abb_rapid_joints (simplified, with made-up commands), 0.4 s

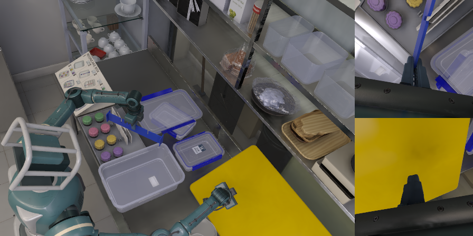R joints 82 27 -71 41 76 -55 16, 758 -276 153, 62 17 -76, 0 97 22, 0. L joints 88 45 -73 89 89 -105 -12, 507 249 198, 1 -1 -100, 82 57 0, 4. Torso joints 401. Base. Camera 55 -693 1508, 40 52 -76, 86 -49 11
T_ROB_R: MoveAbsJ [81.9,27.4,-70.7,41.2,76.5,-54.6,15.8], v10, fine, tool0;
T_ROB_R: g_MoveTo 0.0;
T_ROB_L: MoveAbsJ [88.4,45.2,-73.3,89.1,88.6,-104.9,-11.9], v10, fine, tool0;
T_ROB_L: g_MoveTo 3.8;
Set_torso [401.3];
Set_base [0.0,0.0,0.0];

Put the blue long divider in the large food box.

T_ROB_R: MoveAbsJ [81.8,27.5,-70.7,41.4,76.5,-54.6,15.8], v10, fine, tool0;
T_ROB_L: MoveAbsJ [91.2,39.0,-77.1,93.2,92.1,-102.6,16.3], v200, fine, tool0;
T_ROB_L: g_MoveTo 0.0;
Set_base [0.1,0.2,0.0];
